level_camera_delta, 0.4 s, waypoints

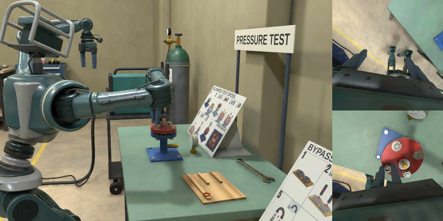R -45 346 1415, 0 100 1, 69 1 -72, 18. L -405 121 1711, 0 100 0, 65 0 -76, 110. Base. Camera 499, 0 21 98, 100 0 0

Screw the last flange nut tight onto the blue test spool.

R501499500500603501492 L500500500 B500500500
